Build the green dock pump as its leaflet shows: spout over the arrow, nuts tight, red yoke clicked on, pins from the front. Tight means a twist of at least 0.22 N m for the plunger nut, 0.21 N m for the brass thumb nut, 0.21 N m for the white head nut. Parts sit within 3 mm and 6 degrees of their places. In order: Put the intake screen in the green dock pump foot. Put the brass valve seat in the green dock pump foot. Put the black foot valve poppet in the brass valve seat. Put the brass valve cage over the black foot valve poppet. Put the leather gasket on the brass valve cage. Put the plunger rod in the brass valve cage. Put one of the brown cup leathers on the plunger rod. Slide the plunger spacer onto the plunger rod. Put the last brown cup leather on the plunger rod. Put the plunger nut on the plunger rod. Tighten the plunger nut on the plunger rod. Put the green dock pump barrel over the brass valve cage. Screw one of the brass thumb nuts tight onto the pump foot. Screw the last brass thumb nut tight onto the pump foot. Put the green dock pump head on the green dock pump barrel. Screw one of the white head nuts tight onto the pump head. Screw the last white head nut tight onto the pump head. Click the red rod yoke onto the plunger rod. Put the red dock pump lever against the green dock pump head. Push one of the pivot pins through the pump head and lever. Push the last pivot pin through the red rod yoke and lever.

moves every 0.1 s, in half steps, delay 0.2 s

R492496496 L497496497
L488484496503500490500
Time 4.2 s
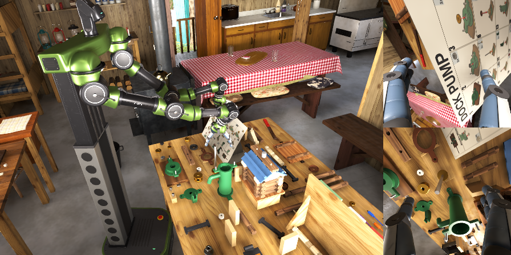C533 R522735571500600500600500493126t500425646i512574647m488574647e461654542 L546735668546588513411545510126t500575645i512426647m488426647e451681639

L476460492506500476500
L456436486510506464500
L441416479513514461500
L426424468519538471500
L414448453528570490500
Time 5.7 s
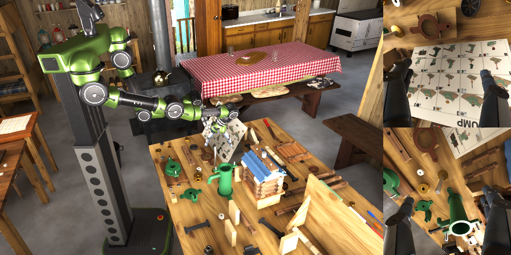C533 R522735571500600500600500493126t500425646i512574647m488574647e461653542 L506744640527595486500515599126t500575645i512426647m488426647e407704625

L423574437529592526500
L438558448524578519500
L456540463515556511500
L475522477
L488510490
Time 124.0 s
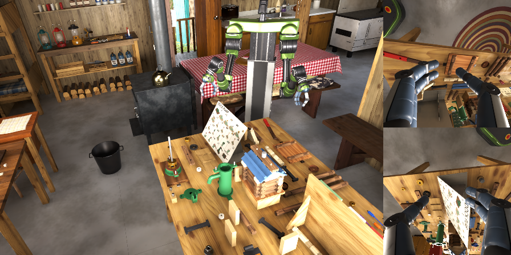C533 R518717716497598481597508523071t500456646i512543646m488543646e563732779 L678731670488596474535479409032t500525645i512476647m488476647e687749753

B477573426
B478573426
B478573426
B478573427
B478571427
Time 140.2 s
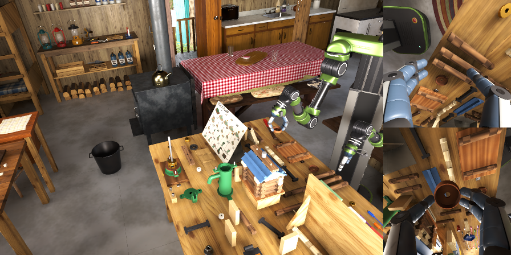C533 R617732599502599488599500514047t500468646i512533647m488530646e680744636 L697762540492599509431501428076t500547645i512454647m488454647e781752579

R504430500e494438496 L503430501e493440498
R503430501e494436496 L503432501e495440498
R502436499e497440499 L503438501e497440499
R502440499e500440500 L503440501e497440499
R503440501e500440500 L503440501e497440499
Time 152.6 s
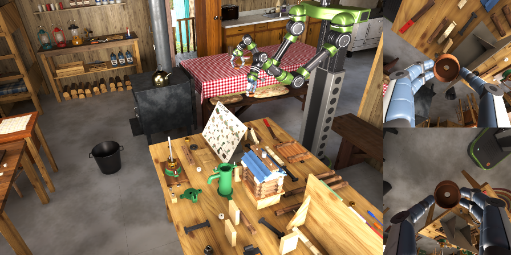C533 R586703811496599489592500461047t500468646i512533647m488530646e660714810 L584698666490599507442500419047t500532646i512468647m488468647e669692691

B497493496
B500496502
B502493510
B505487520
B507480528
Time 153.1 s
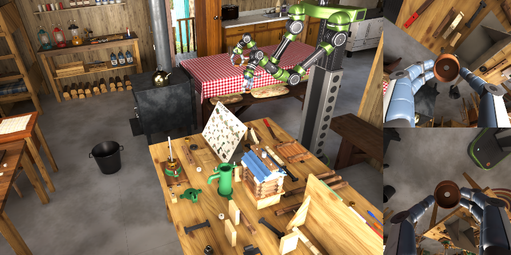C533 R587703822495599489591500459047t500468646i512533647m488530646e661714820 L581698677490599507440500420047t500532646i512468647m488468647e667692700

B509473536
B511467544
B513462552
B515457559
B517453565
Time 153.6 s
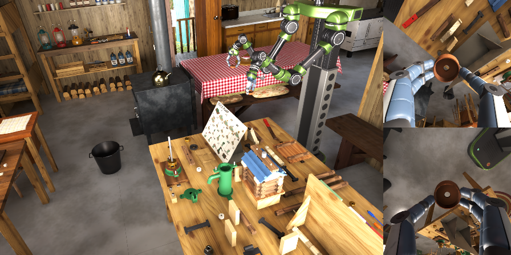C533 R576703814496599489595500469047t500468646i512533647m488530646e649714821 L586698669490599506449500414047t500532646i512468647m488468647e668692703

B519449571
B520446576
B522443580
B523441582
B524439584
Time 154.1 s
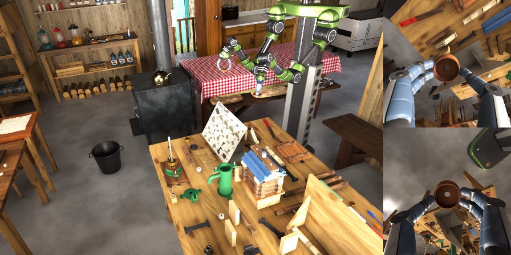C533 R553703794499599488600500493047t500468646i512533647m488530646e623714818 L597698656488599504471500404047t500532646i512468647m488468647e670692708

B524438586
B524437587
B523438586
B523440585
B523441582
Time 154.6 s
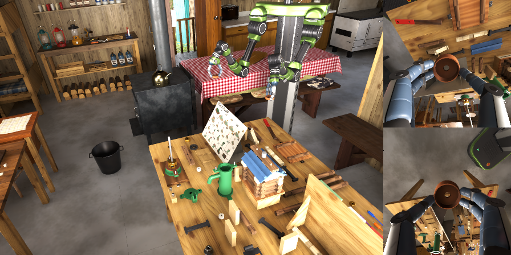C533 R532703761503599489597500523047t500468646i512533647m488530646e592714805 L616698643488599500501500400047t500532646i512468647m488468647e670692714

B522443579
B520446575
B519450570
B517454564
B515458558
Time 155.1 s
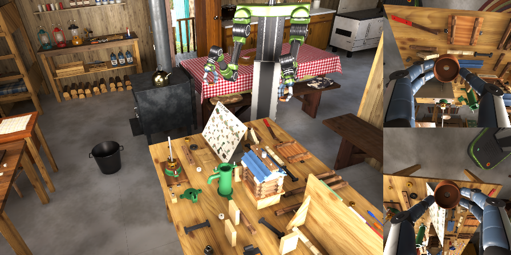C533 R522703726506599490586500550047t500468646i512533647m488530646e567714785 L637698637489599496530500405047t500532646i512468647m488468647e668692720

B512463551
B511469543
B509475534
B506481526
B504487518
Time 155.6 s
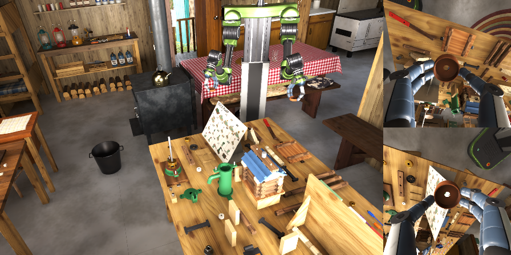C533 R522703700508599491575500567047t500468646i512533647m488530646e554714767 L652698636490599494548500412047t500532646i512468647m488468647e666692724

B502494509
B501497503
B500497501
B500493502
B501489503
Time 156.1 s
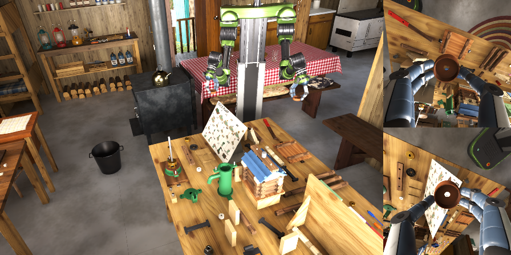C533 R523703693509599492571500571047t500468646i512533647m488530646e551714762 L656698636490599494553500415047t500532646i512468647m488468647e665692725

B502485504
B502482505
B502478506
B503475508
B503472509
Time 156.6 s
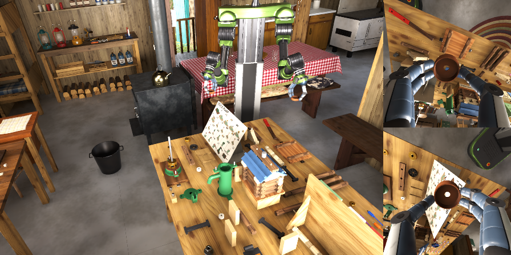C533 R519703691508599492570500572047t500468646i512533647m488530646e545714760 L653698636490599494554500416047t500532646i512468647m488468647e660692725

B503468510
B504465511
B505462512
B505459512
B505456513
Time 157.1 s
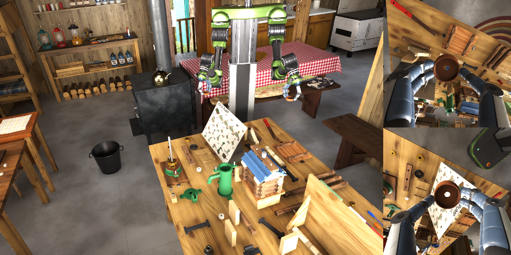C533 R508703687509599492567500574047t500468646i512533647m488530646e532714757 L644698637490599493557500418047t500532646i512468647m488468647e647692726

B505453514
B506450515
B506447516
B507445517
B507443518
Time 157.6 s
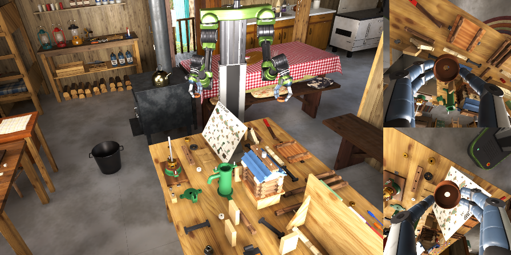C533 R489703679509599493563500577047t500468646i512533647m488530646e507714749 L627698636490599493561500421047t500532646i512468647m488468647e624692725

B507441519
B507439519
B508437519
B508435520
B508433521
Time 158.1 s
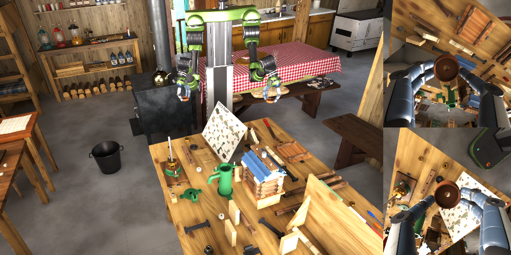C533 R470703669510599493558500581047t500468646i512533647m488530646e486714741 L611698635491599492566500425047t500532646i512468647m488468647e604692724

B508431521
B509430521
B509429522
B509428522
B509427522
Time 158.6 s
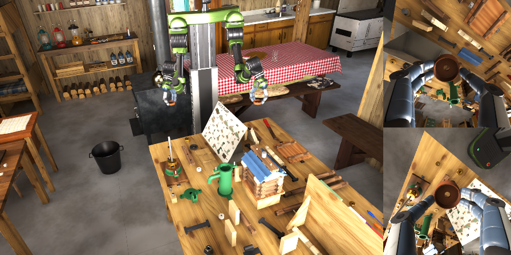C533 R444703654510599494552500586047t500468646i512533647m488530646e451714725 L587698631492599491572500431047t500532646i512468647m488468647e571692718

B509426523
B509426523
B509426523
B509426523
B509425523
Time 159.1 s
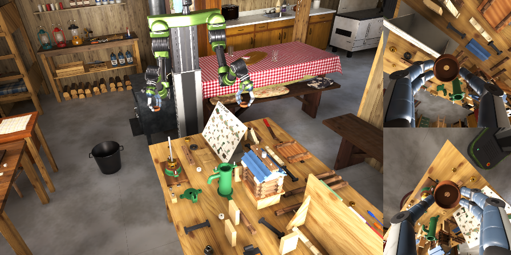C533 R420703636511599495544500590047t500468646i512533647m488530646e421714708 L564698625492599491577500437047t500532646i512468647m488468647e540692711

B509425523
B510426523
B510427523
B509427522
B508428522
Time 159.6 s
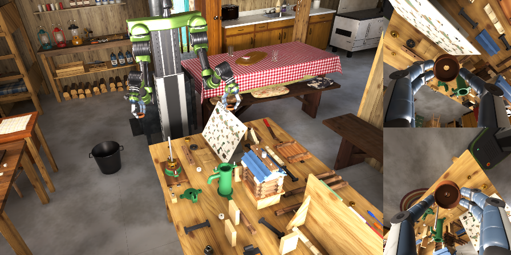C533 R399703619511599496537500593047t500468646i512533647m488530646e398714692 L544698619493599490582500443047t500532646i512468647m488468647e517692703

B508429522
B509431521
B509432521
B508433520
B508435520
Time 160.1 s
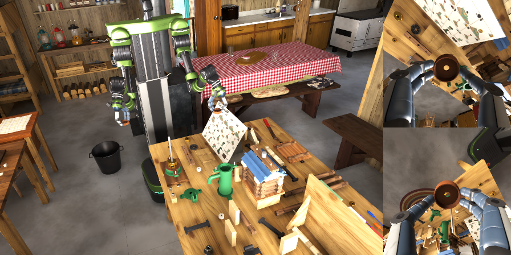C533 R378703598511599497530500595047t500468646i512533647m488530646e371714672 L522698610494599490586500449047t500532646i512468647m488468647e489692692

B508437519
B507439519
B507441518
B507443518
B507445517
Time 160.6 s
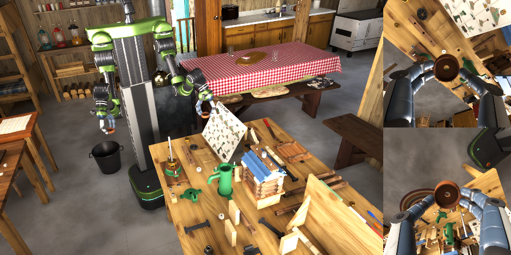C533 R359703576512599498522500597047t500468646i512533647m488530646e345714647 L502698599495599489590500456047t500532646i512468647m488468647e460692678

B506448516
B505451515
B505454514
B505457513
B505460512
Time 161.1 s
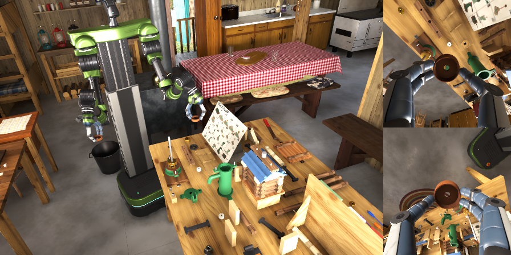C533 R348703560512599498517500599047t500468646i512533647m488530646e331714633 L489698591495599489592500461047t500532646i512468647m488468647e445692668

B504462512
B504465511
B504469510
B503473508
B502476507
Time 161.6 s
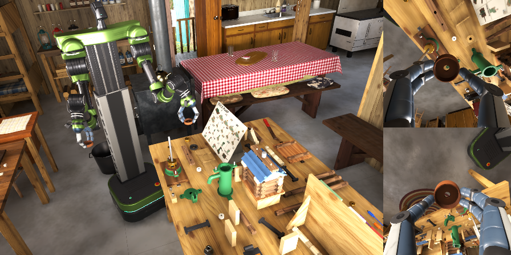C533 R339703547512599499513500599047t500468646i512533647m488530646e319714619 L479698584496599489594500465047t500532646i512468647m488468647e431692659

B502479506
B502482506
B502486505
B501490503
B501493502
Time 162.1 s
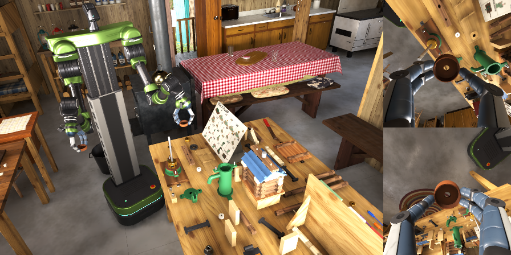C533 R333703539512599499510500599047t500468646i512533647m488530646e312714610 L473698580496599489595500468047t500532646i512468647m488468647e423692654

hold
hold
hold
L470498507500502500500
L436498507500504500500
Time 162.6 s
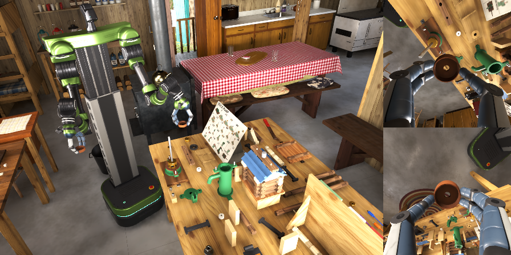C533 R332703537512599499509500600047t500468646i512533647m488530646e310714608 L471698578496599489595500468047t500532646i512468647m488468647e421692652

L405496510500506500500
L393494510500508500500
L398494512500510500500
L414496511
L443498508501506502500
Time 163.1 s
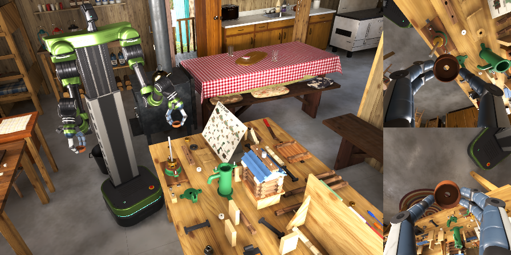C533 R332703537512599499509500600047t500468646i512533647m488530646e310714608 L460698579496599489594500466047t500532646i512468647m488468647e415696653

hold
L489500504
hold
hold
hold
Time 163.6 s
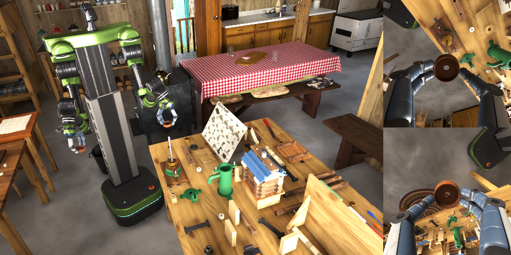C533 R332703537512599499509500600047t500468646i512533647m488530646e310714608 L449698580496599489593500462047t500532646i512468647m488468647e410698654

hold
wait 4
L499528503
L498556501
L498580501
L498584501497500499500
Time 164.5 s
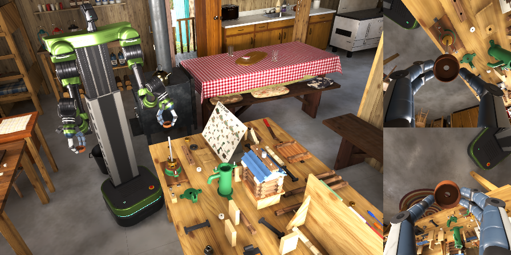C533 R332703537512599499509500600047t500468646i512533647m488530646e310714608 L449701580495599489593500462047t500532646i512468647m488468647e410700655

L499578503
L499570503
L499554503
L499540503
L499530503
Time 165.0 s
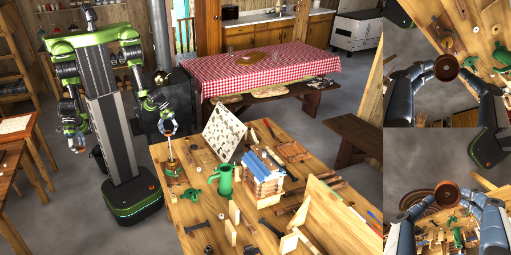C533 R332703537512599499509500600047t500468646i512533647m488530646e310714608 L449715580496599488593500462047t500532646i512468647m488468647e407705660

L501530504498500501500
L502542506489500504500
L503558507478500508500
L504576511467500514500
L505586513459500517500i500502499
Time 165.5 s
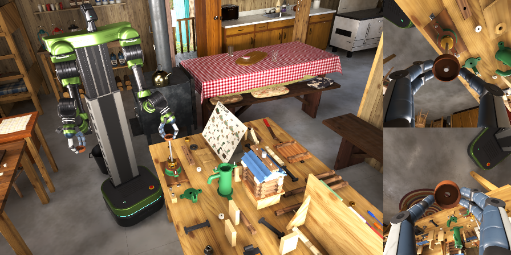C533 R332703537512599499509500600047t500468646i512533647m488530646e310714608 L449722580495599486593500462048t500532646i512467647m488468647e406707664

L504598511465500515500t500496499i500504499m500503500
L501606508476500509500t500494498i500506499m500505499
L500614506t500491498i500508499m500507499
L500618504t500489497i500509498m500509498
L501610504t500487497i500510498m500510498
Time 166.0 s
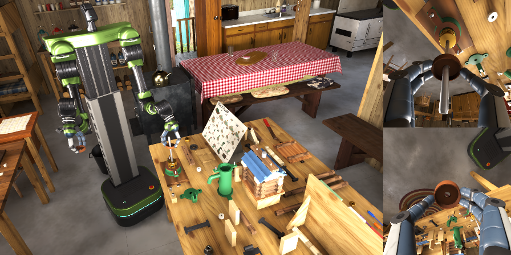C533 R332703537512599499509500600047t500468646i512533647m488530646e310714608 L449740581486593466592500462051t500534646i512466647m488467647e404715678

L501596504
L500576504i500511498
L500556504
L500542504
L501532504
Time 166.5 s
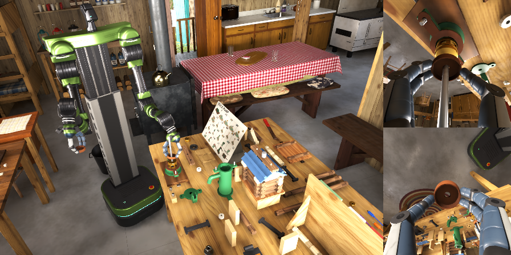C533 R332703537512599499509500600047t500468646i512533647m488530646e310714608 L449759581486593465592500462051t500534645i512465647m488466647e401718683

hold
hold
hold
hold
Lt500492499i500507499m500507499
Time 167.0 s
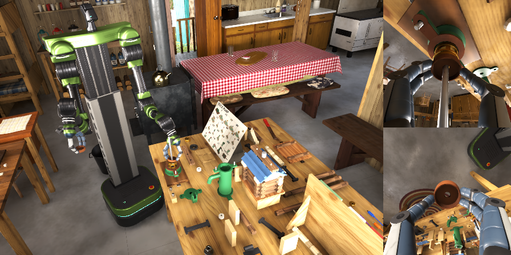C533 R332703537512599499509500600047t500468646i512533647m488530646e310714608 L449764581486593465592499462051t500534645i512465647m488466647e401718684

Lt500499500i500501500m500501500
L499500503t500501500i500499500m500499500
Lt500502500i500498500m500498500
Lt500503500i500497500m500497500
Lt500507500i500494500m500494500
Lt500513500i500489500m500489500
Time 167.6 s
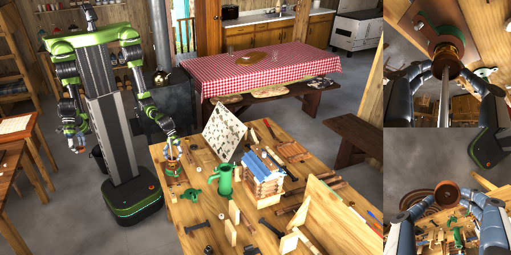C533 R332703537512599499509500600047t500468646i512533647m488530646e310714608 L449764581486593465592499462055t500536646i512463647m488464647e401718684

Lt500510500i500492500
hold
hold
hold
hold
